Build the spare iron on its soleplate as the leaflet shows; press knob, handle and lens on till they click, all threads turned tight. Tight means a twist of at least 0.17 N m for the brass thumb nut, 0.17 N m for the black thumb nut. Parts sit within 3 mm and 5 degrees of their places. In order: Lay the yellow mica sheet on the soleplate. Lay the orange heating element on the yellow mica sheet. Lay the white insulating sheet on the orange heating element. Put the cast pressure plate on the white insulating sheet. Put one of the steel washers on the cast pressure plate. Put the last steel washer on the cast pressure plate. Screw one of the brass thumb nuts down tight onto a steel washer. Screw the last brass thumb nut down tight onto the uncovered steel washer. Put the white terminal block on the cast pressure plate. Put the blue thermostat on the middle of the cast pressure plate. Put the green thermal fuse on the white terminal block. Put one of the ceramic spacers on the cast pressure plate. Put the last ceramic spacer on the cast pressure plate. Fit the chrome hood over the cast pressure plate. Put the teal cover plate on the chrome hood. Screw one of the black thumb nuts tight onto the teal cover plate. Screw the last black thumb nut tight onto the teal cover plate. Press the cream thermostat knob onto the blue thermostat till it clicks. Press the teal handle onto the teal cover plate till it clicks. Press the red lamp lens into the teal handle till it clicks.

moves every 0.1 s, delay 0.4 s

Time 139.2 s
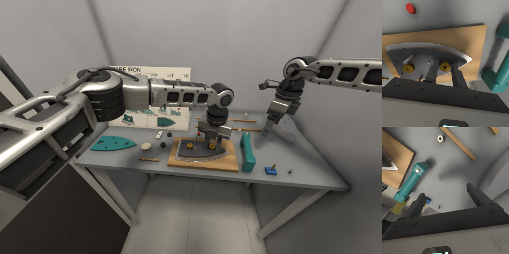C537 R578578345500600500572500570100e605515279 L522593335500600500595500469031e457526308

L500500500500444501500
L501500499500443500500e504493499
L500500500500443500500
L500500500500447500500
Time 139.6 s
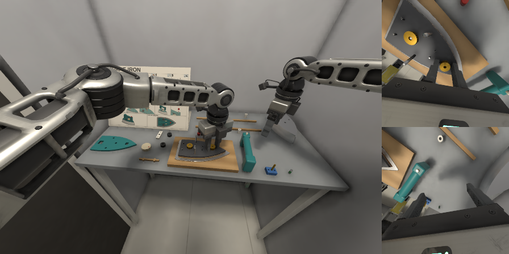C537 R578578345500600500572500570100e605515279 L522593335500600500587500550031e457525308

L500500500500467500500
L500500500500488500500
hold
hold
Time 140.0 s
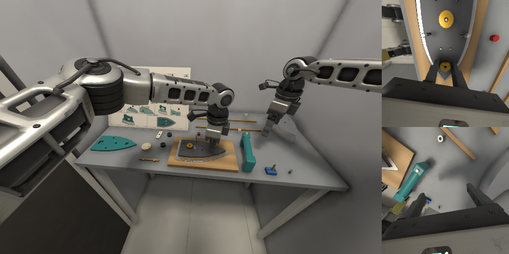C537 R578578345500600500572500570100e605515279 L522593335500600500521500598031e458522307

L500500500500523500488e501500500
L500500500500546500500
L500500500500556500500
L500500500500557500500e499505501
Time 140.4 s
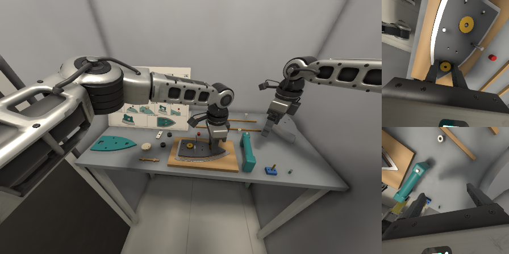C537 R578578345500600500572500570100e605515279 L522594335500600499492500600031e458521307

L500500500500557499500
L500500501500556499500
L500500501500556500500e499502500
L500500501500556500500
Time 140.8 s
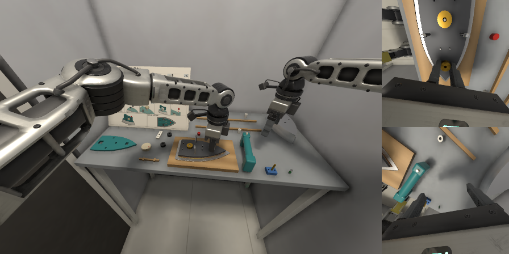C537 R578578345500600500572500570100e605515279 L522593335499600500544500590022e458523308

L500500501500557500500
L500499501499557500500
L501499501499556500500e501502500
L501499501500556499500
